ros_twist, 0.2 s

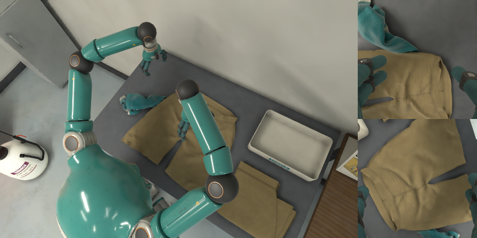R 462 -69 322, -2 -15 -99, -99 16 0, 126, tips 0 -75 145, 12 74 146, -12 74 147. L 552 296 286, 0 10 -100, 100 -6 -1, 88, tips 0 56 146, 12 -49 147, -12 -50 147. Base. Camera 248 -315 1170, 20 34 -92, 72 -69 -10

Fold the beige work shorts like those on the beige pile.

right_twist: {linear: {x: 0.000, y: 0.000, z: 0.000}, angular: {x: 0.00, y: 0.00, z: 0.00}}
right_gripper: {position: 0.126}
right_thumb: {thumb_x: 0.000, thumb_y: 0.000, thumb_z: 0.000}
right_index: {index_x: 0.000, index_y: 0.000, index_z: 0.000}
right_middle: {middle_x: 0.000, middle_y: 0.000, middle_z: 0.000}
left_twist: {linear: {x: 0.042, y: -0.137, z: -0.067}, angular: {x: -0.08, y: -0.02, z: 0.12}}
left_gripper: {position: 0.071}
left_thumb: {thumb_x: 0.000, thumb_y: -0.025, thumb_z: 0.000}
left_index: {index_x: 0.000, index_y: 0.039, index_z: 0.000}
left_middle: {middle_x: 0.000, middle_y: 0.031, middle_z: 0.000}
cmd_vel: {linear: {x: 0.000, y: 0.000}, angular: {z: 0.00}}
